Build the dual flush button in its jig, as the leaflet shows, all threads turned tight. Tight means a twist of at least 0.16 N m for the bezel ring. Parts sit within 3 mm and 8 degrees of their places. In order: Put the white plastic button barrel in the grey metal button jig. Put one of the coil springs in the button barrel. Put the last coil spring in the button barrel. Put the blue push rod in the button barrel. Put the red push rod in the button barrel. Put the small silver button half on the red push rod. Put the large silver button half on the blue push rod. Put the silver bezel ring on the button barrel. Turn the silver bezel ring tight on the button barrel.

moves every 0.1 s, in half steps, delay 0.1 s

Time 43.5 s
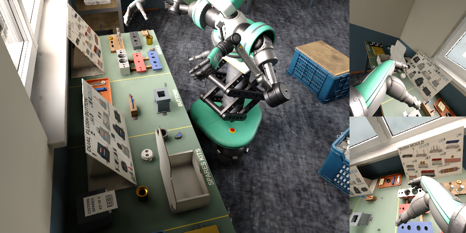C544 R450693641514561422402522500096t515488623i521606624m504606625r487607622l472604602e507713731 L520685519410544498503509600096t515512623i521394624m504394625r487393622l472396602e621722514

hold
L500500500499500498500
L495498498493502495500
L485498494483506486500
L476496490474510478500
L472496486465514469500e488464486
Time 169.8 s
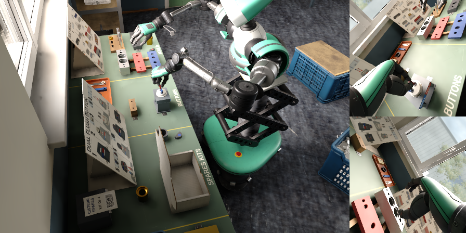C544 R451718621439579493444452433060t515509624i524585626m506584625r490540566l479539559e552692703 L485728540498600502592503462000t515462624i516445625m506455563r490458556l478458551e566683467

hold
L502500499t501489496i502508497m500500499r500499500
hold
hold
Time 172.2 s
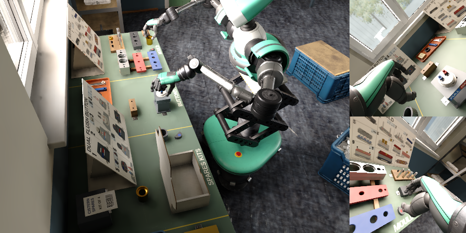C544 R466729659480598504418481554026t516528623i524569625m506570624r490540565l479539558e558688705 L485718513464593493593536496036t515489624i515417625m506457573r490459565l479461558e587685458

R520556555489556472500 L505498374503454537500
R518566548491548475500 L506504380504458532500
R509564529496530484500 L503502400505466525500
R505558513499512494500 L501500428504474519500
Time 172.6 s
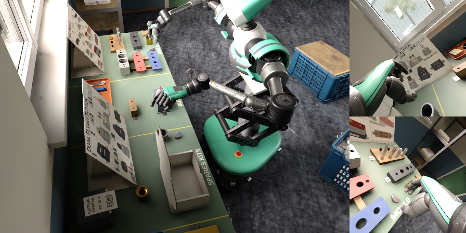C544 R471741670499600500441499581036t515522624i523572625m506572625r490540566l479539559e554691704 L485718488446582481579557524038t515489624i515417625m506457574r490459566l479461560e601689455

R502536503 L501500461501484511500
hold
hold
hold
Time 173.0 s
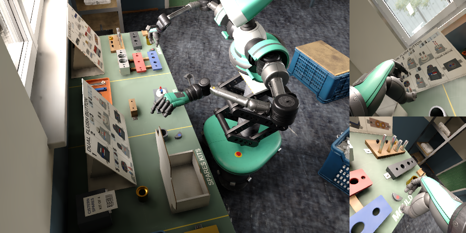C544 R471747671500600500443500582036t515521624i523572625m506572625r490540566l479539559e553692703 L485718480443579477572561532038t515489624i515417625m506457574r490459566l479461560e605690455

L500500500
hold
L500498500
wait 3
R490514494t500504500i500497500m500495500
R481526490
R483534491t500504500i500497500
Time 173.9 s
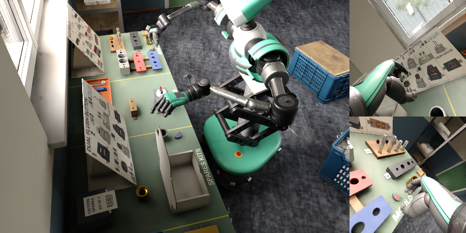C544 R470748670500600500443500582034t515522624i523572625m506571625r490540566l479539559e552693703 L485718480443579477572561532038t515489624i515417625m506457574r490459566l479461560e604690455

R488530495t500499500i500501500m500499500
R496528497500498500500t501506499i500498500m500497499r500500499l500500499
R500524500t500500501i500499500m500499500r500500501l501500500
R501516502t501504499m500498499r500501500
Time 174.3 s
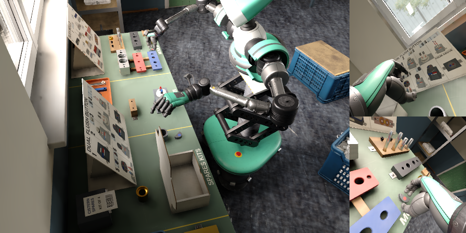C544 R467754669500600500443500582028t515525624i523570625m506567625r490540566l479539559e549696701 L485718480443579477572561532038t515489624i515417625m506457574r490459566l479461560e604690455

R500506500t501512497i500494499m500494498r500501498l500501498
Rt500501500i500501500m500501500r499500500l500500501
Rt500505499i500498500m500498500r500500499l500500499
Rt499492502i500501501m500504502r500500501l500500501
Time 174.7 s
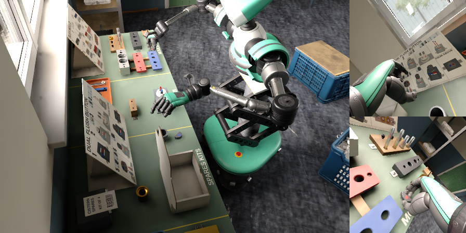C544 R467756669500600500442500582016t516533623i523566625m506563624r490541565l479539558e549696701 L485718480443579477572561532038t515489624i515417625m506457574r490459566l479461560e604690455

Rt499494501
Rt500496501m500500501r500500501l500500501
Rt500504500i500495500m500495500
Rm500494499
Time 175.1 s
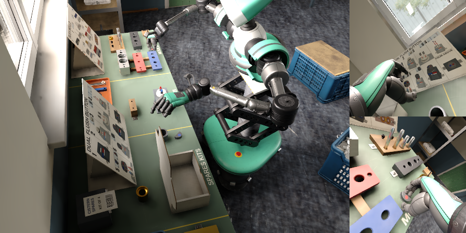C544 R467756669500600500442500582025t515527624i523567625m506566626r490540566l478539559e549696701 L485718480443579477572561532038t515489624i515417625m506457574r490459566l479461560e604690455

Ri500495500m500494500
Rt500503500i500495500m500495500
Rt500499500i500494500m499500500
Rt500504499i500498499m500498499
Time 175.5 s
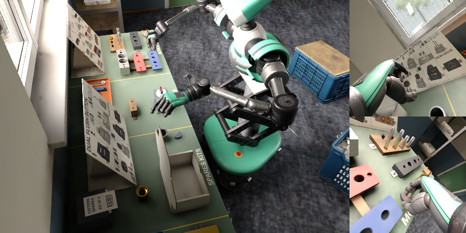C544 R467756669500600500442500582015t515531624i524562626m507560626r490540566l478539559e549696701 L485718480443579477572561532038t515489624i515417625m506457574r490459566l479461560e604690455

Rt501510497i499497498m500496498r500500498l501500498
Rt502516495i499496498m500494497r500500497
Ri499495498l501500497
Ri499493498m499493497r500500497
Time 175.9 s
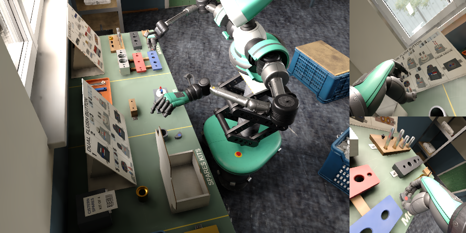C544 R467756669500600500442500582013t515532624i523561625m507560625r490540564l479539558e549696701 L485718480443579477572561532038t515489624i515417625m506457574r490459566l479461560e604690455

Rr500500497l501500498
Rt501513497r500500497l500500498
hold
Rr500500497l500500498
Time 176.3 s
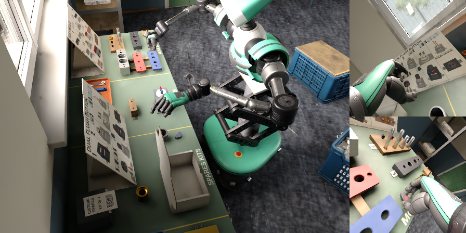C544 R468756669500600500442500582013t515532624i523561625m506560625r490540561l479539555e549696701 L485718480443579477572561532038t515489624i515417625m506457574r490459566l479461560e604690455

hold
R500484500r500501497l500501498
R500464500
R498444485499492498500
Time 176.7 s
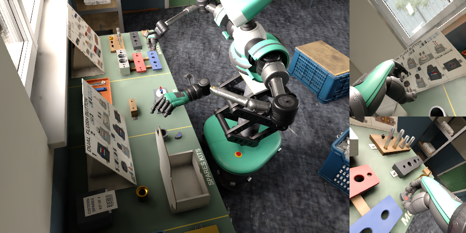C544 R468755669500600500442500582013t515532624i523561625m506559625r490540558l479540553e549696701 L485718480443579477572561532038t515489624i515417625m506457574r490459566l479461560e604690455

R495434462496480493500r500501499l500501499
R489430431492464486500
R483430404490450478500e450500473
R482432386489440476500r499501499l500501499
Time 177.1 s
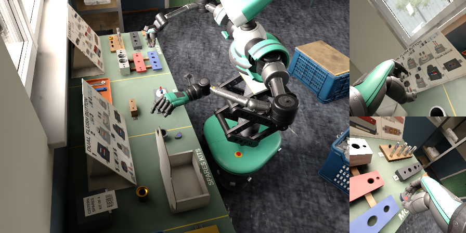C544 R467743662505600498432505573013t515532624i523561625m506559625r490541557l478541552e547695700 L485718480443579477572561532038t515489624i515417625m506457574r490459566l479461560e604690455

R484432381487434477500
R488438381488432479500
R490446380487432482500
R494454379488432486500
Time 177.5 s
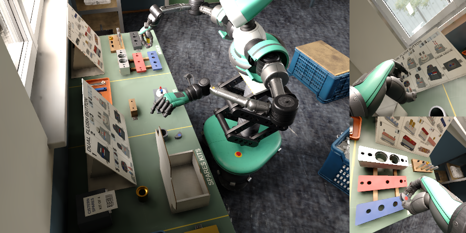C544 R464729638522597497409522536013t515532624i523561625m506559625r490542556l478542551e534696692 L485718480443579477572561532038t515489624i515417625m506457574r490459566l479461560e604691455

R500462381487430489500
R505466382489430492500e453494444
R509466385488430495500
R512464386487430498500
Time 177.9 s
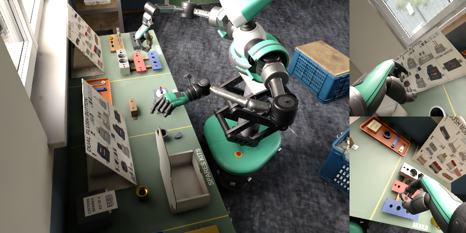C544 R464721614531595503406531488013t515532624i523561625m506559625r490542556l478542551e522696679 L485718480443579477572561532038t515489624i515417625m506457574r490459566l479461560e604691455

R514460386487430501500
R520460388488430502500
R523458391487430505500
R529464392486430508500
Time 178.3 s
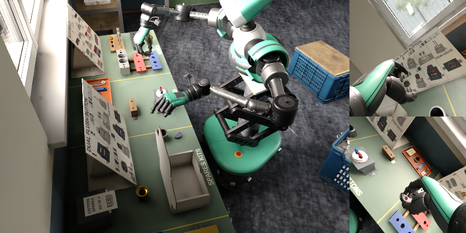C544 R467713591528595511424529442013t515532624i523561625m506559625r490542556l478542551e514695665 L485718480443579477572561532038t515489624i515417625m506457574r490459566l479461560e604691455

R533472392484430509500e480494436
R537486394483432510500e484500438
R540498395483432510500e488508438
R544512395481432511500e492518436
